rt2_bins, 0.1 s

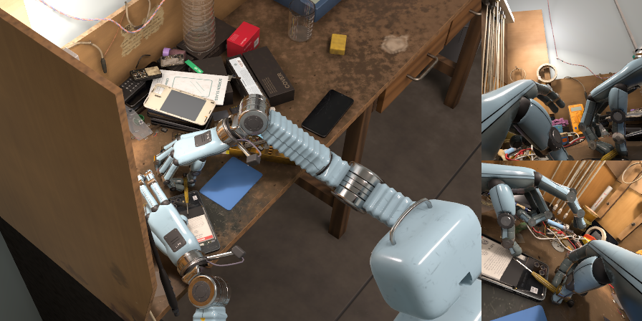R 810 -3 779, -5 4 -100, 68 73 0, 7, tips 16 77 127, 25 100 127, 7 100 127, -12 130 122, -27 133 106. L 790 79 822, 59 -55 -59, -73 -6 -68, 108, tips 15 -31 126, 25 -155 128, 6 -155 127, -9 -63 72, -21 -61 62. Camera 79 683 2145, 39 -47 -79, -77 -64 0

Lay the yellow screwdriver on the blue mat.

0 129 127 128 126 127 128 236 128 127 128 128 128 128 128 128 128 128 128 128 128 128 128 128 128 128 128 128 128 0 128 128 128 128 128 128 128 128 128 128 128 128 128 128 128
